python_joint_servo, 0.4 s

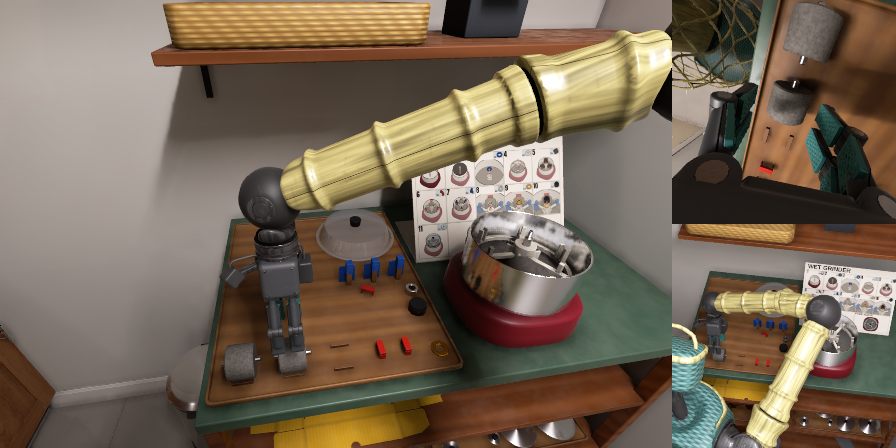R joints 124 11 69 116 -55 -69 -18, 486 143 110, -15 -5 -99, 95 29 -15, 66. Torso joints 559. Base. Head 8 34. Camera 138 12 566, 82 11 -56, 14 -99 0
arm.servo_j([2.156, 0.197, 1.208, 2.022, -0.954, -1.197, -0.309])
arm.gripper.move(0.066)
torso.move(0.559)
base.move(0.000, 0.000, 0.000)
head.move(0.138, 0.597)

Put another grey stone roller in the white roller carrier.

arm.servo_j([2.111, 0.173, 1.158, 2.038, -1.020, -1.136, -0.289])
arm.gripper.move(0.076)
head.move(0.136, 0.597)
